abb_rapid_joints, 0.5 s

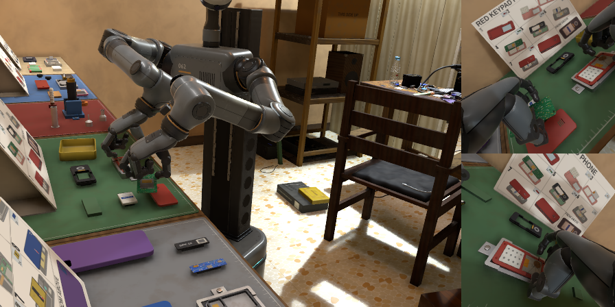R joints 105 15 -88 63 -107 93 -74, 575 107 27, 1 -1 -100, 78 -62 2, 23, tips 17 19 108, 26 73 109, 6 44 75, -13 40 67. L joints 49 53 -20 79 81 -80 -17, 676 295 46, -8 -8 -99, -77 64 1, 21, tips 17 -20 107, 26 -71 109, 6 -44 66, -13 -42 59. Torso joints 465. Base. Camera 1321 948 450, -79 -52 -34, -56 82 6
T_ROB_R: MoveAbsJ [105.0,14.8,-88.0,62.9,-106.7,93.1,-73.6], vmax, fine, tool0;
T_ROB_R: g_MoveTo 22.8;
T_ROB_R: Set_thumb [17.4,19.3,107.5];
T_ROB_R: Set_index [26.4,73.2,108.7];
T_ROB_R: Set_middle [5.6,43.9,75.4];
T_ROB_R: Set_ring [-13.1,40.2,67.1];
T_ROB_L: MoveAbsJ [49.2,53.1,-20.5,79.2,80.7,-80.4,-16.6], vmax, fine, tool0;
T_ROB_L: g_MoveTo 21.0;
T_ROB_L: Set_thumb [16.5,-20.3,107.5];
T_ROB_L: Set_index [26.2,-71.5,109.0];
T_ROB_L: Set_middle [5.6,-44.1,65.9];
T_ROB_L: Set_ring [-13.4,-41.8,59.3];
Set_torso [465.0];
Set_base [0.0,0.0,0.0];

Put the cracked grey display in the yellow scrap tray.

T_ROB_R: MoveAbsJ [103.6,14.3,-88.7,63.0,-107.6,91.5,-72.3], vmax, fine, tool0;
T_ROB_R: g_MoveTo 22.2;
T_ROB_R: Set_thumb [17.5,20.3,107.3];
T_ROB_R: Set_index [26.4,72.3,108.7];
T_ROB_R: Set_middle [5.6,44.1,75.1];
T_ROB_R: Set_ring [-13.1,40.2,67.2];
T_ROB_L: MoveAbsJ [49.2,53.0,-20.5,79.0,80.7,-80.4,-16.7], vmax, fine, tool0;
T_ROB_L: g_MoveTo 6.4;
T_ROB_L: Set_thumb [17.2,-23.2,106.9];
T_ROB_L: Set_index [26.3,-68.7,107.9];
T_ROB_L: Set_middle [5.6,-44.1,66.6];
T_ROB_L: Set_ring [-13.3,-41.9,59.2];
Set_base [-0.1,0.0,0.0];
